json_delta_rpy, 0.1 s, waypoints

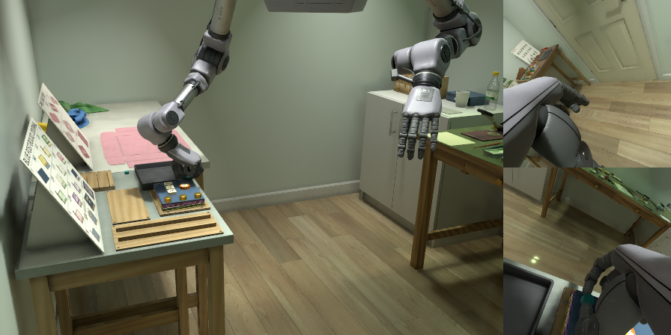R 107 -369 31, -8 -8 -99, -55 83 -3, 4, tips 16 32 108, 22 58 110, 5 45 63, -12 43 56, -28 40 51. L 217 314 266, 0 0 -100, -100 0 0, 96, tips 15 12 123, 26 -105 124, 5 -106 125, -16 -106 122, -40 -102 103. Base. Camera 1349 435 595, -85 -40 -33, -42 91 0

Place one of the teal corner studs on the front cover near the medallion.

{"right": {"position": {"x": 0.0, "y": 0.0, "z": -6.0}, "grip": 0.00, "thumb": {"thumb_x": 0.0, "thumb_y": 5.0, "thumb_z": -1.0}, "index": {"index_x": -1.0, "index_y": -7.0, "index_z": -4.0}, "middle": {"middle_x": 0.0, "middle_y": 0.0, "middle_z": -0.1}, "ring": {"ring_x": 0.2, "ring_y": -0.7, "ring_z": 0.6}, "little": {"little_x": 0.5, "little_y": -1.3, "little_z": 1.3}}, "left": {"position": {"x": 0.1, "y": 0.2, "z": 0.1}}, "base": {"forward": 0.3, "left": -0.1, "turn_left": 0.0}}
